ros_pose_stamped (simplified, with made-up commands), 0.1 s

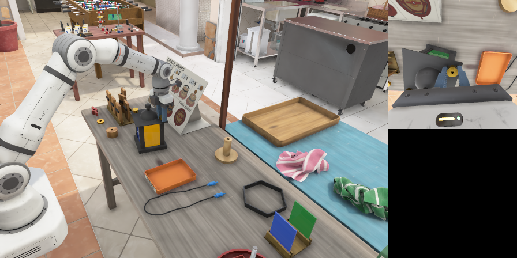R 670 139 169, 0 -1 -100, 6 -100 1, 24. Camera 122 -787 810, 52 66 -55, 80 -60 4
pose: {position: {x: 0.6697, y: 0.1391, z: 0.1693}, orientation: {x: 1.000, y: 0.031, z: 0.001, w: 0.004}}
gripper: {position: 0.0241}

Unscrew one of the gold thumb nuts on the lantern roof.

pose: {position: {x: 0.6699, y: 0.1391, z: 0.1690}, orientation: {x: 1.000, y: 0.031, z: 0.001, w: 0.004}}
gripper: {position: 0.0391}
